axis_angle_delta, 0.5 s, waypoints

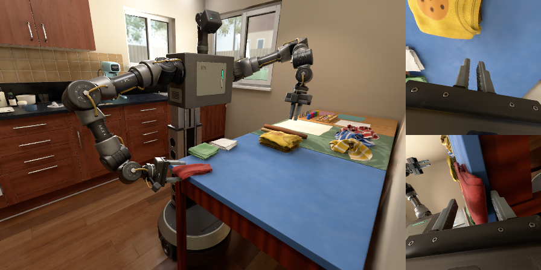R 307 -332 851, 18 96 -22, -4 -22 -97, 64. L 501 227 1043, -1 -17 -99, 100 -5 0, 15. Base. Camera 905 -738 1266, -71 62 -33, 66 75 2

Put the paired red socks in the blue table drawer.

right position: 0.0 0.0 -0.1; gripper: 1.8
left position: 0.0 0.0 0.0
base: 0.0 0.0 0.0
